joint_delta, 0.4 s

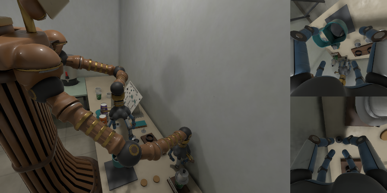R joints 49 60 -85 64 59 -78 -119, 791 -435 68, 6 -2 -100, -72 69 -6, 44, tips 0 -32 179, 31 0 178, 0 31 178, -31 0 178. L joints 3 74 -88 116 69 -83 38, 414 -260 315, 2 -30 -95, -29 91 -29, 164, tips 0 93 179, 91 0 179, 0 -91 179, -90 0 179. Torso joints 428. Base. Camera 237 -869 948, 40 77 -50, 91 -40 10

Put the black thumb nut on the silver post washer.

R485487500454494531479501t500500500i500500500m500500500r500500500 L694391448675363601655472t500488500i482500500m500519500r519500500 B500500500
